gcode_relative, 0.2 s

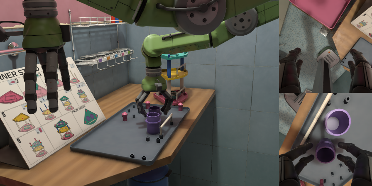R 452 -50 55, 0 0 -100, 61 79 0, 62, tips 18 -39 140, 18 39 140, -18 39 140, -18 -39 140. L 330 452 269, 0 0 -100, 71 -70 0, 126, tips 18 74 147, 18 -74 147, -18 -74 147, -18 74 147. Base. Camera -141 731 409, 63 -73 -27, -77 -64 -4

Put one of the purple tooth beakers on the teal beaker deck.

T1 G91 G1 X0.0 Y0.0 Z0.0 A0.0 B0.0 C0.0 S47.3
T1 M100 (thumb) 0.0 10.1 -8.7
T1 M100 (index) 0.0 -9.7 -8.8
T1 M100 (middle) 0.0 -9.7 -8.8
T1 M100 (ring) 0.0 9.7 -8.8
